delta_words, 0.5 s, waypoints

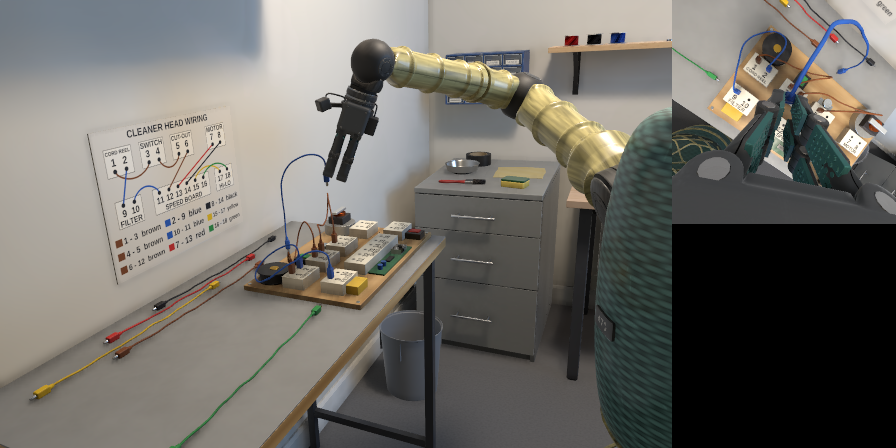R -13 254 1148, -36 93 6, 9 -2 100, 11. Camera 499, -2 31 95, 100 6 0

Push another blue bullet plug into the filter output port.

R right 11 down 100 near 73 tipnear 1 cw 19 close 11
